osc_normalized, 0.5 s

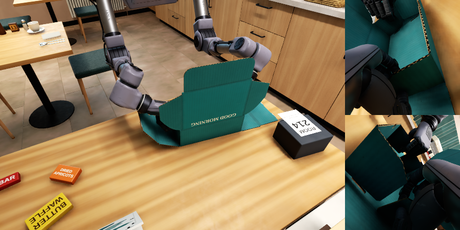R 603 -111 41, 41 25 -87, 0 96 28, 0, tips 16 32 109, 21 47 109, 5 47 61, -12 43 56, -28 41 51. L 584 128 29, 15 -2 -99, -26 96 -5, 0, tips 16 -34 107, 21 -47 106, 5 -48 64, -12 -43 55, -28 -40 50. Base. Camera 1101 -301 567, -71 25 -66, 36 93 -4

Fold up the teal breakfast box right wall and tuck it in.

[0.000, 0.000, 0.000, 0.000, 0.000, 0.000, 0.72, -0.003, -0.053, -0.003, 0.008, 0.085, 0.005, 0.000, -0.015, 0.044, -0.001, -0.005, 0.035, -0.002, -0.003, 0.027, 0.000, 0.000, 0.000, 0.000, 0.000, 0.000, 1.00, 0.000, 0.000, 0.000, 0.000, 0.000, 0.000, 0.000, 0.000, 0.000, 0.000, 0.000, 0.000, 0.000, 0.000, 0.000, 0.000, 0.000, 0.000]
